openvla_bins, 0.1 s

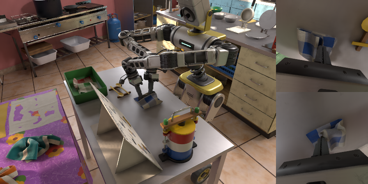R 78 -3 1290, -3 97 26, 38 25 -89, 2. L 13 15 1269, 33 86 38, -38 -25 89, 2. Base. Camera 757, -4 -83 -56

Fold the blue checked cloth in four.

127 128 132 127 129 127 0 127 128 131 126 128 127 6 128 128 128
